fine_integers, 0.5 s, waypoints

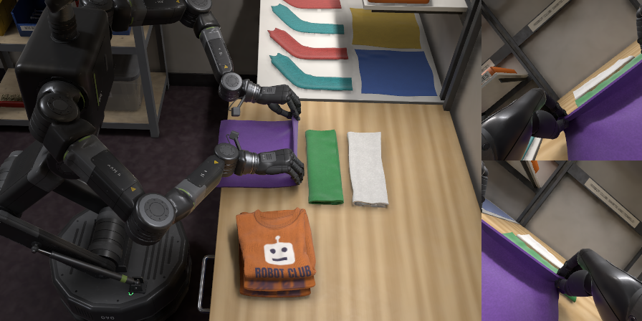R 628 -120 842, 63 6 -77, 77 8 64, 0, tips 16 43 125, 22 54 126, 3 48 126, -13 47 122, -28 48 110. L 630 113 844, 64 -7 -76, -76 8 -65, 0, tips 16 -42 124, 22 -51 126, 3 -46 125, -13 -47 122, -28 -49 109. Base. Camera 514 -1153 2009, -3 68 -74, 100 4 0
62849,-11957,84236,17371,19264,6885,0,1574,4295,12487,2156,5361,12619,344,4836,12589,-1279,4717,12168,-2806,4846,10951,62958,11287,84448,-17263,19191,-7021,0,1623,-4213,12375,2156,-5118,12592,328,-4597,12495,-1293,-4724,12192,-2765,-4875,10900,0,0,0

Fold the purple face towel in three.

62057,-11911,85052,17287,19244,6821,0,2195,8835,9579,1858,2696,11187,595,3386,11681,-1278,4741,12167,-2798,4843,10951,62166,11238,85398,-17248,19178,-7041,43,2180,-8344,9717,1786,-2255,11040,580,-3410,11771,-1293,-4720,12193,-2758,-4872,10900,-1,-11,1
